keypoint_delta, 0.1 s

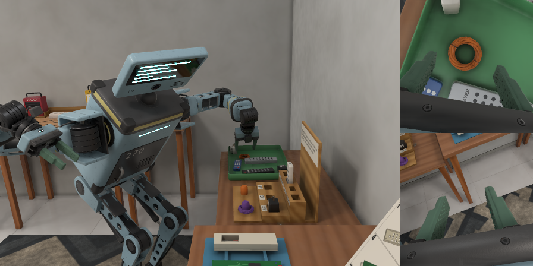R -384 323 871, 77 60 -22, -27 -1 -96, 50. L 198 576 1610, -4 90 42, 100 0 9, 79. Base. Camera 643, -2 29 96, 100 5 0

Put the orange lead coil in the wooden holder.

R500500500 L499520509499500500499500500 B500500500
